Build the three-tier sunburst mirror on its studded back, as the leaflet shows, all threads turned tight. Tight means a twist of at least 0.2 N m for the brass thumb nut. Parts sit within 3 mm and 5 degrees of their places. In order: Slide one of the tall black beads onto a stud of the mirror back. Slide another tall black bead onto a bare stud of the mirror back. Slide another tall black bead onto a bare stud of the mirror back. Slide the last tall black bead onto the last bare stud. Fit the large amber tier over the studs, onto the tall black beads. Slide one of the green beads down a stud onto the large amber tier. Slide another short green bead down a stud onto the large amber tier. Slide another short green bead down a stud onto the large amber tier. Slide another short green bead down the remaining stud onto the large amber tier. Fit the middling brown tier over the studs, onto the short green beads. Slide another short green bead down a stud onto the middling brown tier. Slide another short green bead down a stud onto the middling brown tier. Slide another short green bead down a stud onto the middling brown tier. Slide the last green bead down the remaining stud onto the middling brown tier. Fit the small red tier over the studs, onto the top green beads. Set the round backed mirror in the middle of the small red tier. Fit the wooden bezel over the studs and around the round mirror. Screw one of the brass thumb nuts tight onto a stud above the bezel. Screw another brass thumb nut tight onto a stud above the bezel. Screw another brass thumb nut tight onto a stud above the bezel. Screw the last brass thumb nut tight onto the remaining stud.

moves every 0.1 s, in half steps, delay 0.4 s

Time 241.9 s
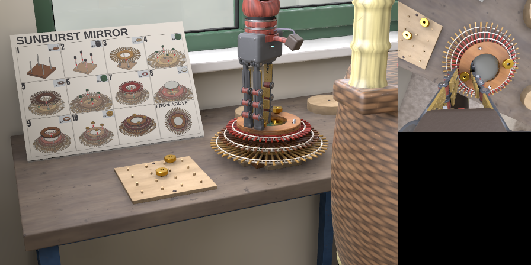C520 R527592528500600500555500584033e553425497

R502496499503386501500
R503496497500386500500
R503496497500386500500
R502496499500386500500
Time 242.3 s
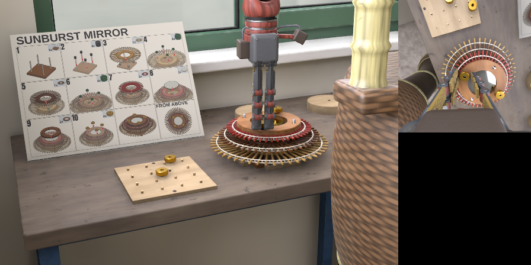C520 R527592528500600500476500597033e553426497

R502496499500386500500
R502498499500386500500
R502498499501394502500
R502496499501430502500
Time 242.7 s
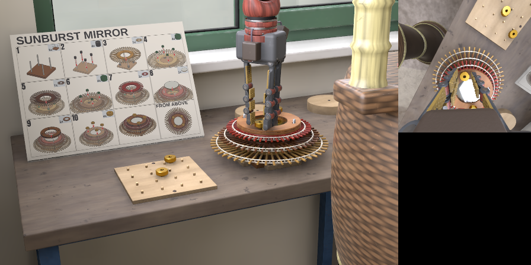C520 R527592527500600500413500549033e553425497

R503496497
hold
hold
R502496499500502500484
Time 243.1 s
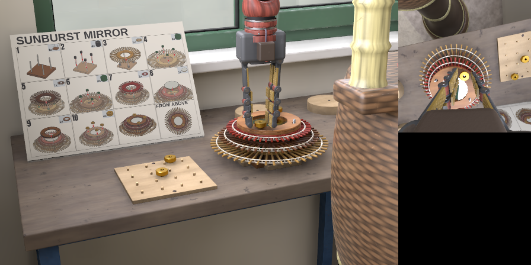C520 R527592528500600500404500472033e553426497

hold
R502496499500504500500
R502498499500512500500
R502498499500550500500
